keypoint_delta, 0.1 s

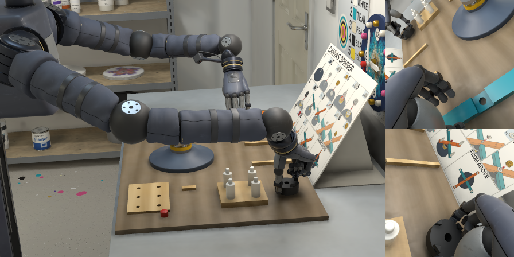R 198 682 1404, -9 99 7, 65 0 76, 33, tips 15 13 124, 15 80 125, 6 43 65, -10 41 58, -21 40 52. L 90 662 1836, 4 100 0, -2 0 100, 40, tips 15 -19 124, 21 -74 126, 4 -74 125, -12 -75 122, -27 -77 109. Base. Camera 1569, -2 35 94, 100 4 0

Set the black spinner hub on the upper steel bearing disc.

R497474513509501509489500488t501523496i502477496m500501498r499501499l500501499 L500500500500500505500500496t500500500i500499500m500500500r500500500l500500500 B500500500
